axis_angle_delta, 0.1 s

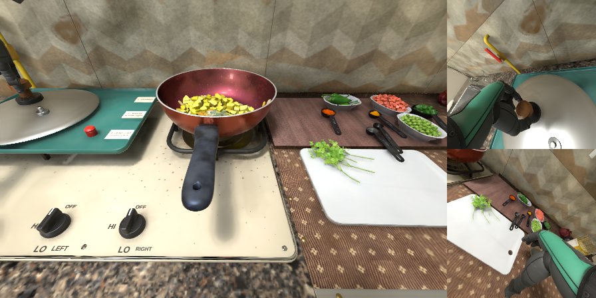R 390 -451 105, 0 0 -100, 100 0 0, 96, tips 15 -12 123, 21 106 124, 4 106 125, -13 107 122, -28 104 102. L 654 488 137, 0 1 -100, -77 -64 0, 20, tips 16 -23 124, 15 -73 125, 7 -44 71, -10 -40 65, -21 -40 57. Base. Head 0 24. Camera 217 0 305, 76 0 -65, 0 -100 0

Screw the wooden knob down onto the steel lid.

right position: 0.0 0.0 0.0
left position: 0.0 0.0 0.0; gripper: 0.5; thumb: -0.7 -1.0 -0.2; index: 0.6 1.0 -0.2; middle: 0.0 0.0 -0.1; ring: 0.0 0.0 0.0; little: -0.1 0.0 -0.1
base: 0.0 0.0 0.0
